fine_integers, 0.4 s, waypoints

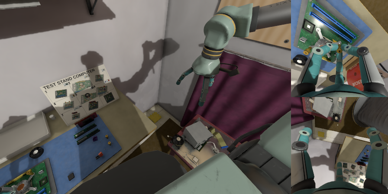R 340 -395 1146, 0 0 -100, 0 100 0, 142, tips 0 -82 147, 71 41 147, -71 41 147. L 348 441 873, 0 0 -100, -99 17 0, 10, tips 0 13 146, 11 -6 146, -11 -7 146. Base. Camera 97 -35 1474, 63 -30 -71, -43 -90 0
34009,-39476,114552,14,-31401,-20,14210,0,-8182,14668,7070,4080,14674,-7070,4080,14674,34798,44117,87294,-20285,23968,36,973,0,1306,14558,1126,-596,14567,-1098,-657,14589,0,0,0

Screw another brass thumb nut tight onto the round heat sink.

33993,-39450,114563,13,-31399,-46,14210,0,-8180,14669,7068,4079,14675,-7068,4079,14675,34737,44047,86056,-20282,23976,39,0,0,563,14224,26,-196,13967,102,43,13889,1,-1,-2
